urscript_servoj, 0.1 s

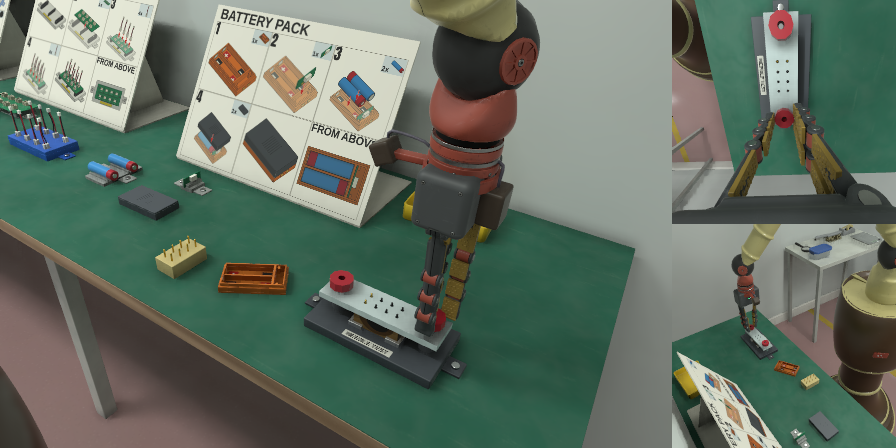R joints 79 22 34 88 0 35 59, 137 -562 75, 0 0 -100, 66 -75 0, 28. Torso joints 260. Base. Camera -232 -329 452, 80 -25 -55, -27 -96 4
servoj([1.3825, 0.3923, 0.5928, 1.5376, -0.0007, 0.6173, 1.0357])
rq_move(201)
set_torso([0.260])
set_base([0.000, 0.000, 0.0000])

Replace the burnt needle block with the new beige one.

servoj([1.3805, 0.3909, 0.5936, 1.5382, -0.0052, 0.6175, 0.5475])
rq_move(210)
